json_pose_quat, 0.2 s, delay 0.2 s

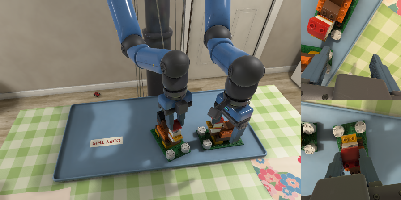R 560 -27 154, 10 3 -99, 33 -94 0, 30. L 613 123 165, 1 0 -100, 94 33 1, 74. Base. Camera 975 -134 674, -72 5 -69, 10 99 -4
{"right": {"position": [0.560, -0.027, 0.154], "rotation": [0.008, -0.984, -0.169, -0.053], "gripper": 0.030}, "left": {"position": [0.613, 0.123, 0.165], "rotation": [0.002, 0.577, 0.817, 0.002], "gripper": 0.074}, "base": [0.000, 0.000, 0.000]}

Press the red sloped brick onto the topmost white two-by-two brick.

{"right": {"position": [0.560, -0.027, 0.149], "rotation": [0.008, -0.985, -0.167, -0.054], "gripper": 0.000}, "left": {"position": [0.612, 0.123, 0.165]}}
